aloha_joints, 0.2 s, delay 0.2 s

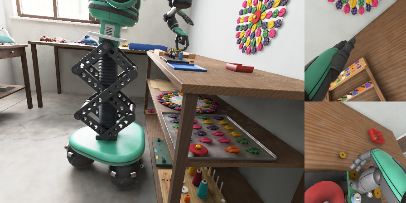R joints 96 1 -99 98 57 -103 125, 431 90 885, 0 0 -100, 87 -49 0, 25, tips 13 26 125, 24 66 125, 6 67 125, -10 41 61, -22 40 55. L joints 18 126 -13 116 110 -40 21, 471 392 1053, 0 0 -100, -100 0 0, 29, tips 56 -104 74, 27 -143 97, 5 -153 102, -18 -145 97, -39 -121 88. Torso joints 231. Base. Camera 144 -1160 916, 10 94 -31, 99 -7 9
[0.318, 2.203, -0.223, 2.021, 1.914, -0.696, 0.371, 0.31, 0.056, -0.104, 0.074, 0.027, -0.143, 0.097, 0.005, -0.153, 0.102, -0.018, -0.145, 0.097, -0.039, -0.121, 0.088, 1.676, 0.021, -1.733, 1.707, 0.988, -1.798, 2.186, 0.26, 0.013, 0.026, 0.125, 0.024, 0.066, 0.125, 0.006, 0.067, 0.125, -0.010, 0.041, 0.061, -0.022, 0.040, 0.055, 0.231, 0.000, 0.000, 0.000]

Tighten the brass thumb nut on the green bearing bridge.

[0.318, 2.205, -0.222, 2.023, 1.913, -0.696, 0.374, 0.31, 0.056, -0.104, 0.074, 0.027, -0.144, 0.096, 0.005, -0.153, 0.102, -0.018, -0.145, 0.097, -0.040, -0.123, 0.085, 1.704, 0.127, -1.763, 1.841, 0.910, -1.633, 1.975, 0.31, 0.015, 0.024, 0.125, 0.023, 0.069, 0.125, 0.006, 0.069, 0.125, -0.010, 0.041, 0.064, -0.021, 0.038, 0.059, 0.231, 0.000, 0.000, 0.000]
